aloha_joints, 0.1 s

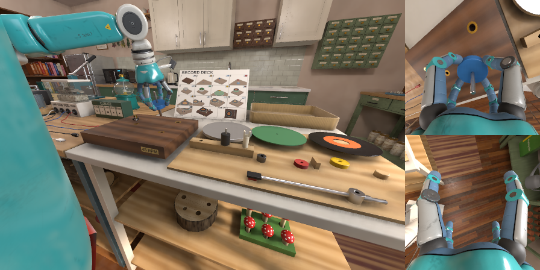R joints 39 78 -14 128 -110 99 -11, 437 -390 215, 47 -12 -87, -47 -87 -14, 126, tips 0 -73 123, 72 0 123, 0 72 123, -72 0 123. L joints -6 84 18 121 -104 93 -22, 354 522 143, 24 16 -96, 66 -75 3, 51, tips 0 32 123, 32 0 123, 0 -32 123, -32 0 123. Torso joints 418. Base. Head 47 23. Camera 140 67 226, 63 67 -39, 73 -69 0
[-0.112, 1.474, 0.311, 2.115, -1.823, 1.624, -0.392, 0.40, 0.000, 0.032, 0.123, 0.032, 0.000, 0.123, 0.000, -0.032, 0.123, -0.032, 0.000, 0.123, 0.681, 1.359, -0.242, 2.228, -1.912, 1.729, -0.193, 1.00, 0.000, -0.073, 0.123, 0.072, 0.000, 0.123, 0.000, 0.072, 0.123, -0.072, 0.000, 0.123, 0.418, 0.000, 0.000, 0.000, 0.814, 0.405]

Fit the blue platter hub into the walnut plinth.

[-0.257, 1.441, 0.508, 2.007, -1.778, 1.707, -0.505, 0.28, 0.000, 0.021, 0.119, 0.015, 0.000, 0.118, 0.000, -0.015, 0.117, -0.015, 0.000, 0.118, 0.683, 1.360, -0.241, 2.228, -1.911, 1.730, -0.193, 1.00, 0.000, -0.073, 0.123, 0.072, 0.000, 0.123, 0.000, 0.072, 0.123, -0.072, 0.000, 0.123, 0.418, 0.000, 0.000, 0.000, 0.811, 0.405]
